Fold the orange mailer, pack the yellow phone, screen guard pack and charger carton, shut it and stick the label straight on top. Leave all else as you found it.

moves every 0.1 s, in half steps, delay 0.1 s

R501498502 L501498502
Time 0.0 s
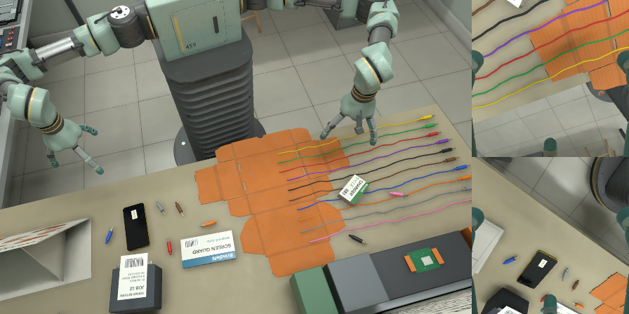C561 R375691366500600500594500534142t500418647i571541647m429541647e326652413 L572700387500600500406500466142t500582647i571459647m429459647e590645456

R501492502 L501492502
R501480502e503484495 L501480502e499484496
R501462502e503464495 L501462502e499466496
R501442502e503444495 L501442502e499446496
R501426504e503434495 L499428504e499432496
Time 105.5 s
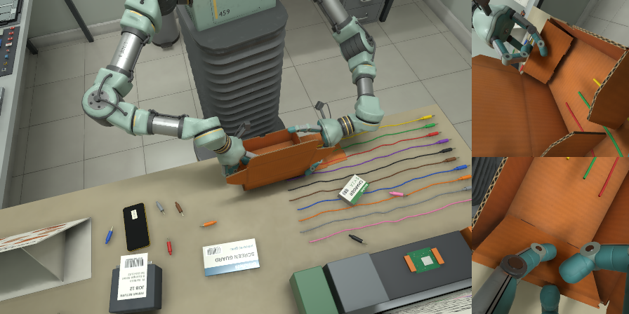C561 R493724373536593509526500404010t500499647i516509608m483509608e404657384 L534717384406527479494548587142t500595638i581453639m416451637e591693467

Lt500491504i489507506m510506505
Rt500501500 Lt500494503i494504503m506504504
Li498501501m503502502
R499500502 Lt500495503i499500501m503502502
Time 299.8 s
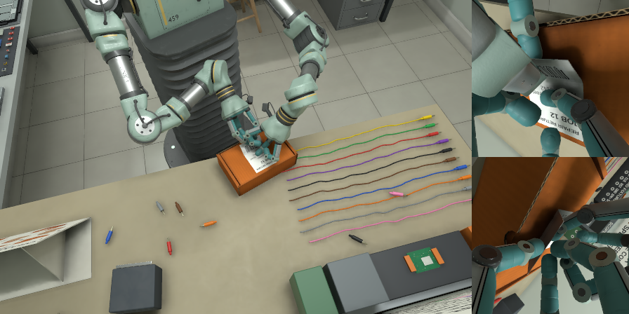C561 R498713387542557429529418451007t500484645i509504644m492503644e422682382 L505718379450583475550551570011t500496645i516490608m484491608e550680461

R494478510520500511500t500505497 Lt500533511
R493478512517500510500t500507496 Lt500533511
R499498502498500499500t500509495e499498498 L499498502500500500500t500533511
Rt500510494 Lt500533511
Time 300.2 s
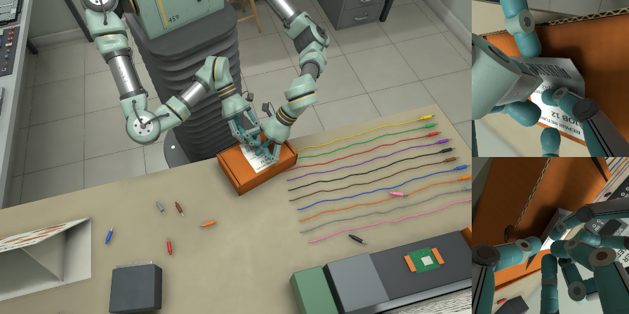C561 R497711387538565435533424444010t500480646i509504644m492504644e422680381 L504718378450583475550551570010t500498645i516490608m484491608e550680461

Rt500510494
Rt500507496
Lt500526507
R499498502 Lt500525507
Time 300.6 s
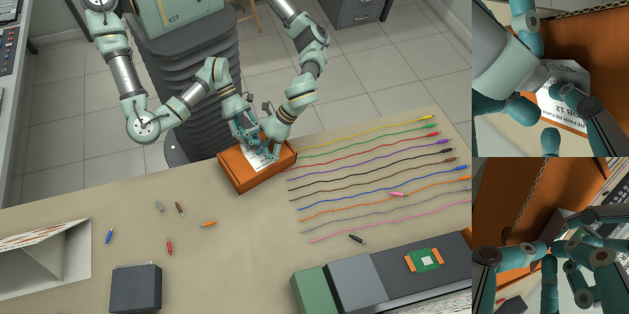C561 R498712387540563433532422446005t500488642i509504644m492504644e422681381 L504716378449582474550552569013t500507649i516490608m484491608e550679460

Rt500503498 Lt500524507
R497500505502500501500t500502499 Lt500523507
R496502507507500502500 Lt500522507
R494506510510500506500t500501500 Lt500521506
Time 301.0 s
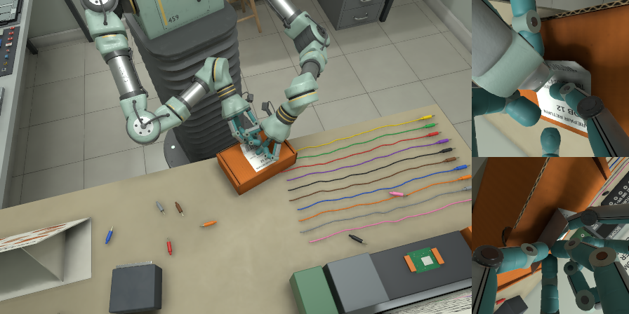C561 R497712387540563433532422446004t500489642i509504644m492504644e422681382 L504715378449582474549552569014t500508650i516490608m484491608e550679460

R494508510512500507500 Lt500520506
R494506510515500508500t500500501 Lt500519506
R493502512517500510500t500499501i500499500 Lt500518506
R493496512515500510500m500499500 Lt500516506
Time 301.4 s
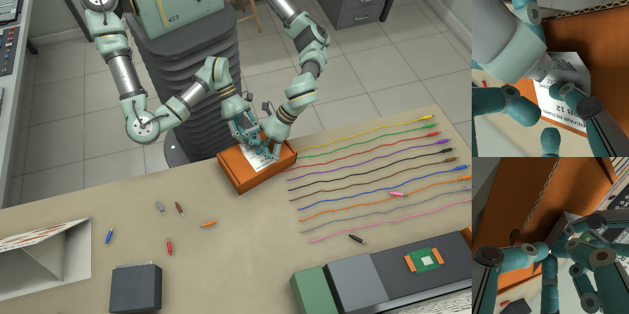C561 R497713389538568437534426442004t500489642i509504645m492504645e421681381 L504716378449582474549552569013t500507650i516490608m484491608e550679461

R491492513513500509500t500499500 Lt500515505
R492486515510500507500 Lt500513505
R492484515t500500499 Lt500513505
R494486510t500498502i504503501m496503501 Lt500512505
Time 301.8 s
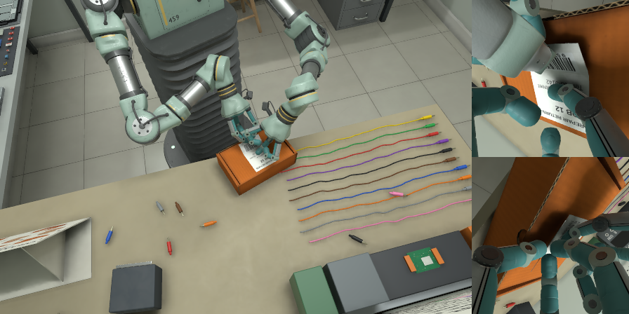C561 R496713390534574442538432437005t500487643i509503644m492503645e422680381 L504716378449582474549552569012t500505649i516490608m484491608e550679461

R495492505i504504502m495504502 Lt500511504
Rt500498503i504504502m495504502 Lt500511504
Rt500498502i503503501m497503501 Lt500510504
Lt500509504
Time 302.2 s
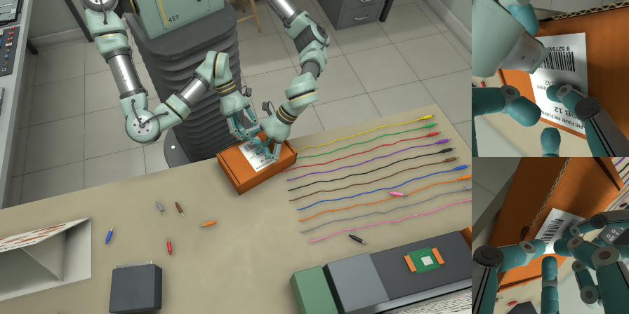C561 R495712391534575443538434435014t500485646i513507646m487507646e423679381 L504716378449582475550552570011t500504648i516490608m484491608e550679461

Rm499501500 Lt500508504
Lt500508503
Lt500507503
Lt500507503
R500498500 Lt500507503
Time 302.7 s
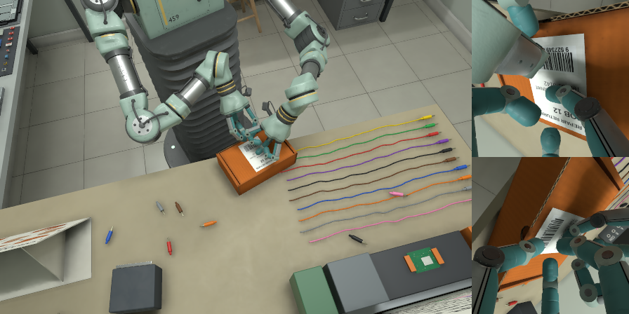C561 R495712391534575443538434435016t500484647i514508646m486508646e423679381 L505716379449583475550552570010t500502648i516490608m484491608e550679461

Lt500506503
hold
Lt500505503
hold
L498506501
Lt500505502
R495498505 L498508501t500505502
R490498517 L498514501501500498500
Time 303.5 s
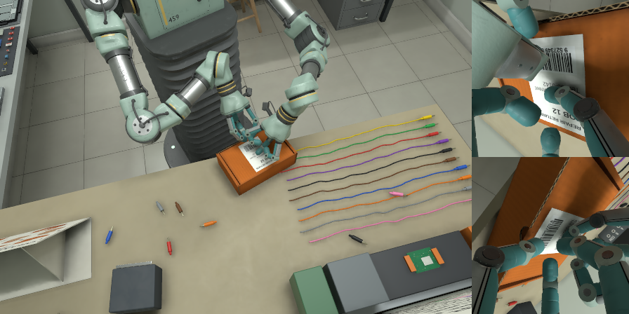C561 R495712391534575443538434435016t500484647i514508646m486508646e423679381 L505717379450583475550551570010t500501647i516490608m484491608e550679461

R484502532 L499520502503500497500t500505502
R478508546498500499500 L499528502t500505503
R473520551495500497500 L499530502505500496500
R476536546495500495500 L498528501
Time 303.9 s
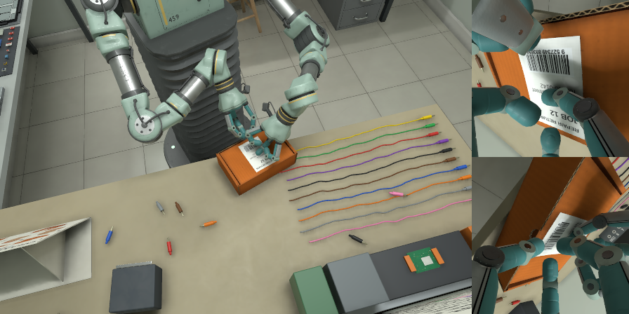C561 R493713396534575443538434436017t500484647i514508646m486508646e423680382 L505718379450583475550551570011t500496644i516490608m484491608e550680461

R479552535493500496500e490536524 L498524501t500511506
R487564518495500495500e488528516
R493566506495500497500e490516507 L498514499
R500560494e491502498 L495498497t500514508
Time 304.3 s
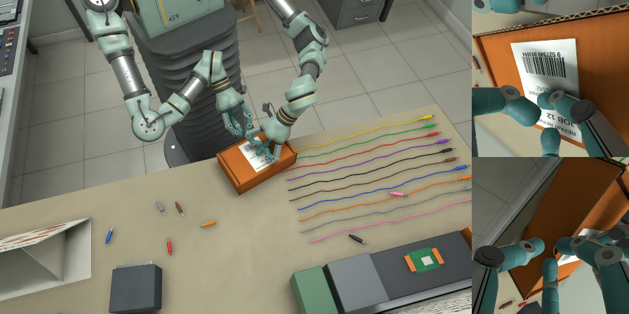C561 R491720401535572440537431438017t500484647i514508646m486508646e423686386 L505719379451584476550550571014t500492642i516490608m484491608e550680460

R506546486e496492493 L496480495t500515509
Re498488492 L499462490t500516509
R505512488 L509450479t500517508
R508502485 L527448457t500514506
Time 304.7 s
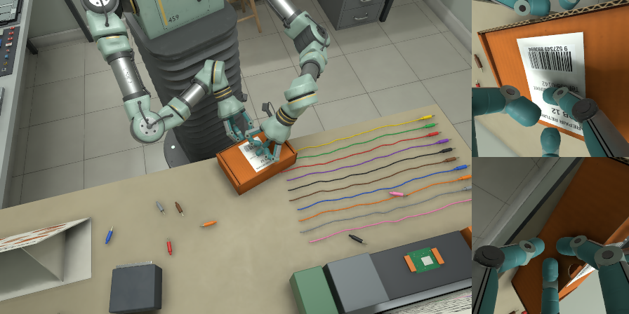C561 R492727399536571440536430439017t500484647i514508646m486508646e421686386 L505716378451584477551549571010t500502648i516490608m484491608e550678459

R516498475 L545454433t500504501
R524496460 L556472411t500492496
R529496450e509458473 L556490403t500489495
R532496445i500501501m499501501e509456473 L548506412t500491496
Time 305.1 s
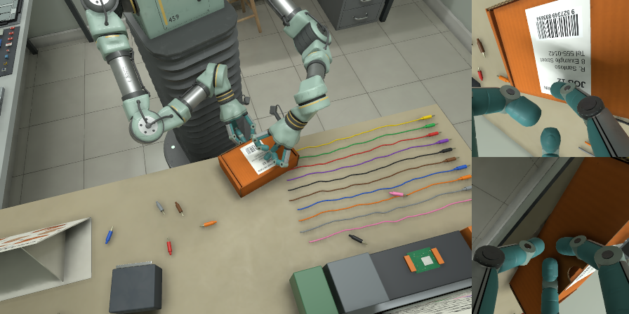C561 R494728395536571440536430439016t500484647i514508646m486507646e422684384 L511710368451584477551549571013t500506650i516490608m484491608e549671452

R530498446e509458474 L533512432
R528498453e507464479 L520510461
R524496460m500501500e506472484
R516496475i501501500e504482491
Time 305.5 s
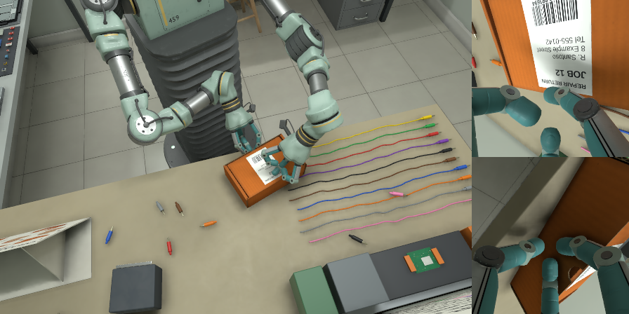C561 R499728387536571440536430439017t500484647i514508647m485508647e423678380 L517712357451584478551549571009t500500647i516490608m484491608e541665442

Re502488493 L500496500
hold
hold
hold
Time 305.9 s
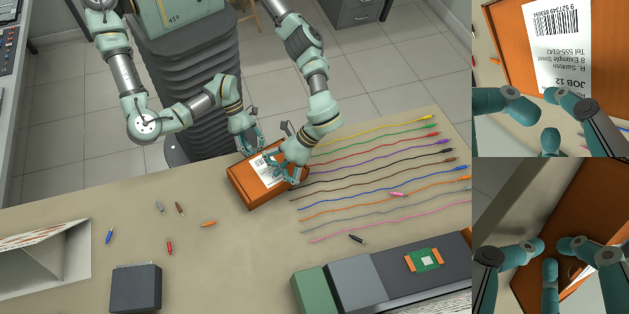C561 R500728384536571440536430439017t500484647i514508646m486508646e423676379 L517712357451584477551549571009t500500647i516490608m484491608e540665441

hold
hold
hold
L499498504
hold
Rm499501501
hold
Ri500501501
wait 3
R489492513502500501500m499501500 L499512504
R476482526505500503500i500501500 L500528506
R458462528510500506500 L500538508
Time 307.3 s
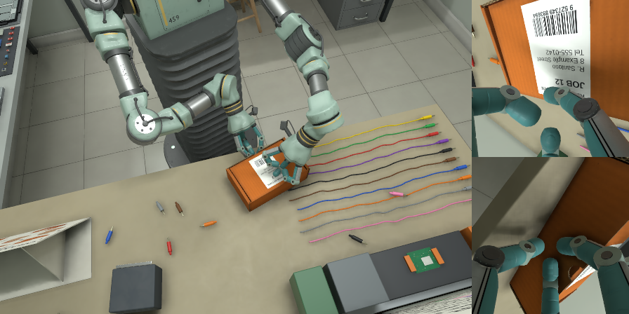C561 R500727385536572440537430438017t500484647i514509647m485509647e423676379 L517713357451584477551549571009t500500647i516490608m484491608e540666441

R444442522513500509500i500499499e473472477 L500538508
R433424506515500510500m501499500e462450463 L500536508
R429412493517500510500e453432453 L500534506
R427408477519500507500 L500530506t500505503
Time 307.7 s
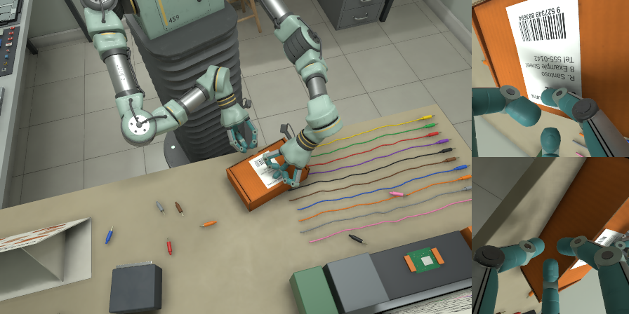C561 R493721388533576444539435435017t500484647i514508646m485509647e420674377 L518718358451584477551549571011t500496644i516490608m484491608e539667442

R429408464519498503500 Lt500507504
R431410453521496500500 Lt500509506
R431412447520496496500 L496518501t500514509
R430416443520496496500 Lt500513508
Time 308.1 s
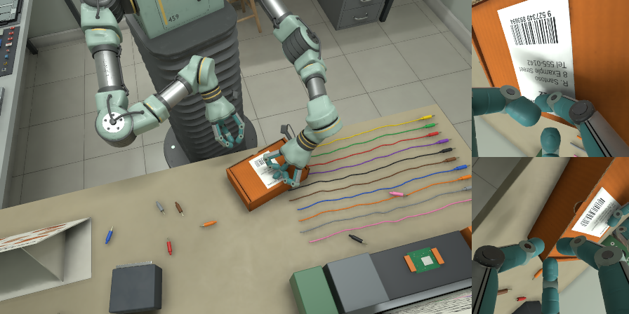C561 R483708384532582452541442429017t500484647i514508646m486508647e409662369 L518719358451584476551550571016t500489640i516490608m484491608e539668442

R427420440520496496500 L496514501t500515509
R426426436518496497500 L494500500t500516510
R425432432518496497500 L491484496t500518511
R426438430514496498500 L485464500t500520511
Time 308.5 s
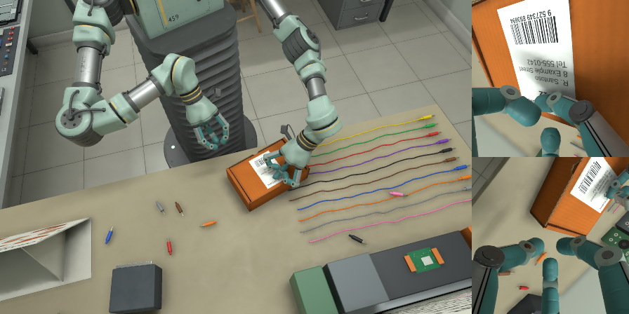C561 R472696376534586461541449424017t500484647i514508646m486508647e390653366 L518719358451584476551550571016t500490640i516490608m484491608e539668442

R430444430514498498500 L480454510t500520510
R437452441510498499500 L469456536t500519508
R450460454508498500500 L458466564
R467472472 L451480583t500498499
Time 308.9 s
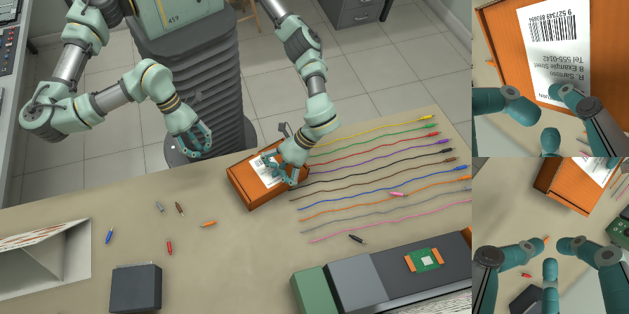C561 R460687364536588469542455421017t500484647i514508646m486508647e370645368 L515714359452584477551549571017t500512652i516490608m484491608e543669445

R484484486 L452496586t500489495
L462514571t500487495
L475532553t500491496
L486540533
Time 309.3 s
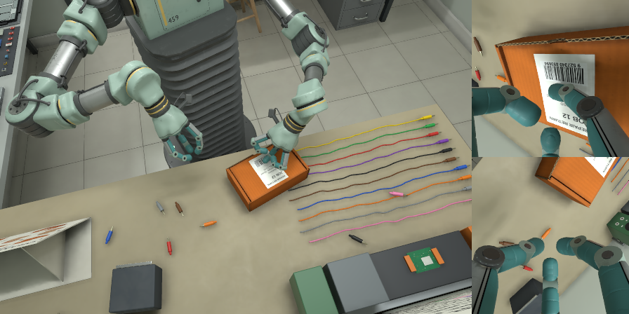C561 R457685362536589471543456421017t500484647i514508646m486508647e367644369 L508713371452584477551549571011t500503648i516490608m484491608e548675454

L498540521
L502538514
L505536511
L504532507t500505503
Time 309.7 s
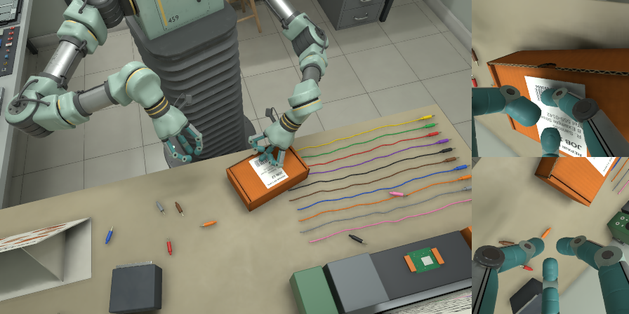C561 R457685362536589471543456421017t500484647i514508646m486508647e367644369 L507718374451584477551549571012t500496644i516490608m484491608e548677456

Lt500507504
hold
Lt500511508
Lt500513509
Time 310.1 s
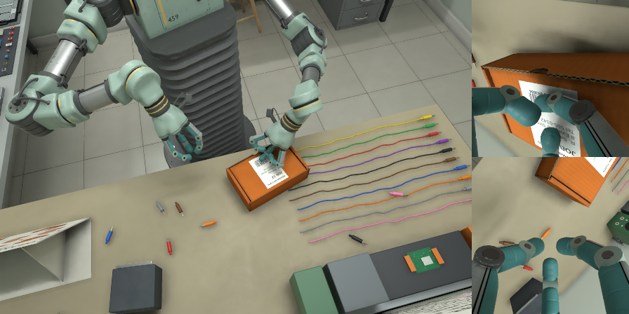C561 R457685362536589471543456421017t500484647i514508646m486508647e368644369 L508720375451584476551550571016t500489639i516490608m484491608e548679457

Lt500515510
Lt500517510
Lt500518511
Lt500519511
R502500499 Lt500522512
hold
Lt500523512
Lt500525513
Lt500526513
Lt500528513
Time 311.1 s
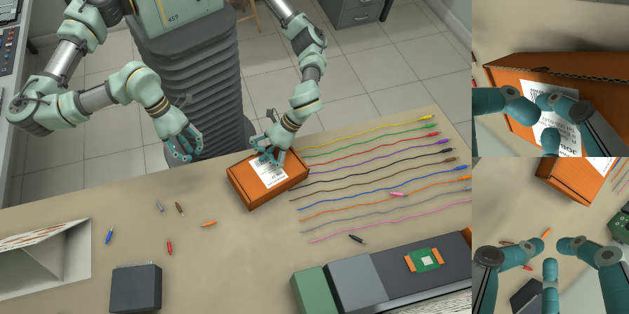C561 R457685362536589471543456421017t500484647i514508646m486508647e368644369 L508720374451583476550550570015t500491641i516490608m484491608e548679457

Lt500530514
Rt500492500i507504500m493504500 L499514502t500531514
Rt500483500i514509500m485508500 L498500501t500533514
Rt500476500i521512501m479512500 L496486499t500534513
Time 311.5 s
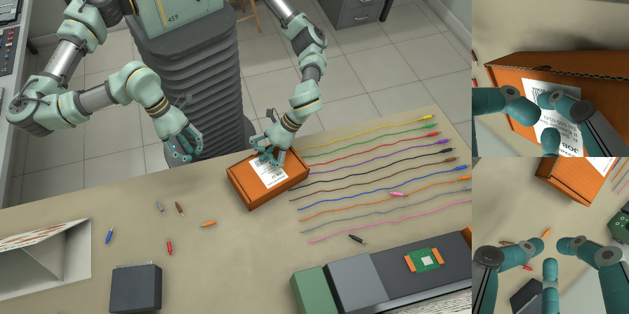C561 R457685362536589471543456421019t500482647i515508646m485509647e368645369 L508719374450583476550550570014t500493643i516490608m484491608e548678457

Rt500473500i524514501m476514500 L496474501t500534512
Rt500473500i525514500m475515500 L502458506t500533511
Rt500473499i525515499m475515499 L512438513t500527508
Rt500475500i525515499m475515499 L528418525t500521506
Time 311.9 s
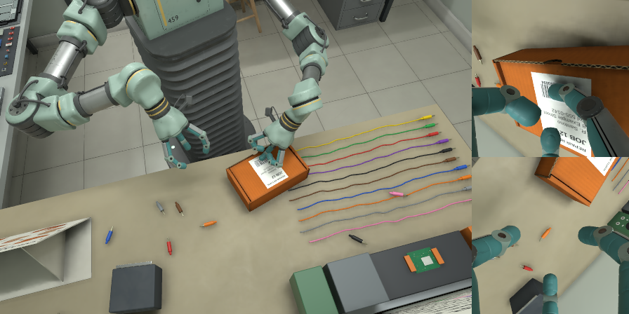C561 R457686361536589471543456421078t500452647i540523647m460523647e368644369 L507715373451584476550549571015t500510651i516490608m484491608e549676456

R501496504t500475499i524514499m477514499 L544402537t500515503
Rt500482500 L558392550t500485496
Rt500491500 L572396565t500475493
Rt500497500i502501500m498501500 L583406574t500474492
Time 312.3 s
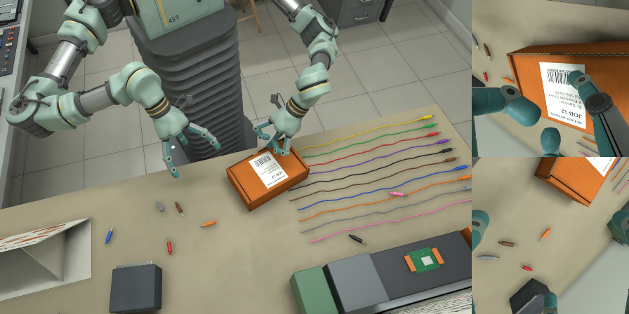C561 R457685361536589471543456421142t500420647i569540647m431540647e368644369 L512703377451584477551549571028t500529657i516490608m484491608e556668458

L592414582t500483493
L597424585e558454573
L599434584e551462577
Rt500501500 L593446578
